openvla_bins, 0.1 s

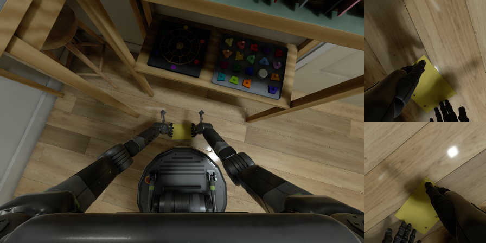R 12 54 899, -88 7 48, 48 14 87, 29, tips 55 104 74, 26 141 101, 4 154 101, -17 145 97, -40 122 85. L -13 54 899, 88 8 47, 48 -14 -87, 29, tips 56 -104 74, 26 -141 100, 4 -154 101, -18 -145 97, -40 -122 85. Base. Head 0 52. Camera 990, 0 -16 -99

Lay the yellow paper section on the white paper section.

129 127 127 129 125 128 66 128 128 128 128 128 128 128 128 128 128 128 128 128 128 128 127 128 127 129 131 128 69 128 128 128 128 128 128 128 128 128 128 128 128 128 128 128 128 128 128 128 128
